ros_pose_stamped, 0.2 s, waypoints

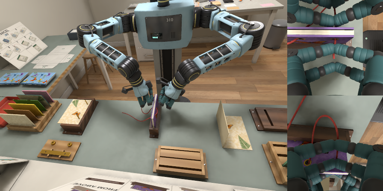R 494 -46 81, -3 29 -96, -99 -12 -1, 0, tips 19 -6 107, 19 5 107, -19 5 107, -19 -6 107. L 490 13 78, 0 -52 -85, -100 0 0, 0, tips 19 4 109, 19 -6 110, -19 -5 110, -19 4 110. Base. Camera 1024 89 643, -70 -21 -68, -17 98 -13
right_pose: {position: {x: 0.4939, y: -0.0461, z: 0.0811}, orientation: {x: -0.739, y: 0.657, z: 0.110, w: 0.101}}
right_gripper: {position: 0.0000}
right_thumb: {thumb_x: 0.0186, thumb_y: -0.0056, thumb_z: 0.1073}
right_index: {index_x: 0.0186, index_y: 0.0052, index_z: 0.1073}
right_middle: {middle_x: -0.0186, middle_y: 0.0050, middle_z: 0.1074}
right_ring: {ring_x: -0.0186, ring_y: -0.0055, ring_z: 0.1075}
left_pose: {position: {x: 0.4900, y: 0.0134, z: 0.0779}, orientation: {x: 0.681, y: -0.680, z: 0.192, w: 0.192}}
left_gripper: {position: 0.0000}
left_thumb: {thumb_x: 0.0186, thumb_y: 0.0035, thumb_z: 0.1090}
left_index: {index_x: 0.0186, index_y: -0.0060, index_z: 0.1099}
left_middle: {middle_x: -0.0186, middle_y: -0.0047, middle_z: 0.1095}
left_ring: {ring_x: -0.0186, ring_y: 0.0043, ring_z: 0.1099}
base: {forward: 0.0000, left: 0.0000, turn_left: 0.000}

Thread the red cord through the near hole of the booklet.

right_pose: {position: {x: 0.4938, y: -0.0479, z: 0.0814}, orientation: {x: -0.738, y: 0.658, z: 0.111, w: 0.103}}
right_gripper: {position: 0.0153}
right_thumb: {thumb_x: 0.0186, thumb_y: -0.0164, thumb_z: 0.1089}
right_index: {index_x: 0.0186, index_y: 0.0162, index_z: 0.1085}
right_middle: {middle_x: -0.0186, middle_y: 0.0158, middle_z: 0.1087}
right_ring: {ring_x: -0.0186, ring_y: -0.0163, ring_z: 0.1088}
left_pose: {position: {x: 0.4903, y: 0.0158, z: 0.0784}, orientation: {x: 0.681, y: -0.680, z: 0.193, w: 0.193}}
left_thumb: {thumb_x: 0.0186, thumb_y: -0.0109, thumb_z: 0.0943}
left_index: {index_x: 0.0186, index_y: 0.0157, index_z: 0.0864}
left_middle: {middle_x: -0.0186, middle_y: 0.0161, middle_z: 0.0869}
left_ring: {ring_x: -0.0186, ring_y: -0.0169, ring_z: 0.0853}
base: {forward: 0.0001, left: 0.0000, turn_left: 0.000}
